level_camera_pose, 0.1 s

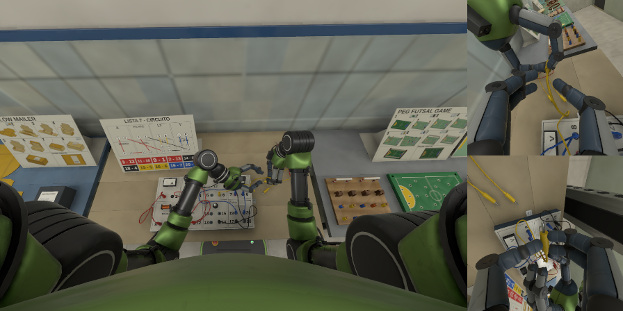R 147 698 258, -21 86 -46, 7 -45 -89, 6, tips 0 -12 128, 12 11 130, -12 11 130. L 101 686 264, 90 38 19, 0 45 -89, 23, tips 0 21 145, 12 -19 146, -12 -20 146. Base. Head 0 62. Camera 905, 0 88 47, 100 0 0
R537674315479586454507455411006t500500500i500500500m500500500 L525672316590538519500545411023t500500500i500500500m500500500 B500500500 E500500

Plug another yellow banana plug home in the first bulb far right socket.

R537674315479586454507455411000t500504498i500496498m500496498 L530673316590537521502545411018t500496500i500504500m500504500
